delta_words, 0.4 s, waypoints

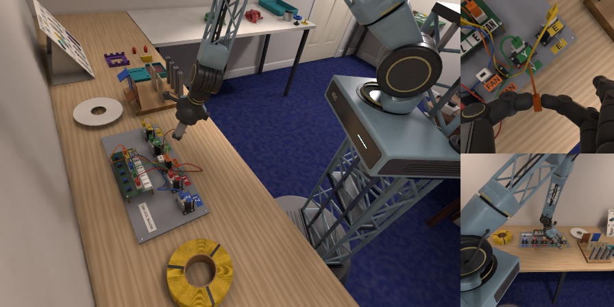R -110 648 717, -31 94 15, 24 -8 97, 8, tips 0 -18 157, 30 99 174, 0 14 160, -30 99 174. Base. Camera 762, 9 72 69, 99 -12 0

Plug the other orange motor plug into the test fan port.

R left 51 up 4 near 40 tipaway 4 cw 30 tipleft 7 close 8t500503498m500496498r500500500 B500500500
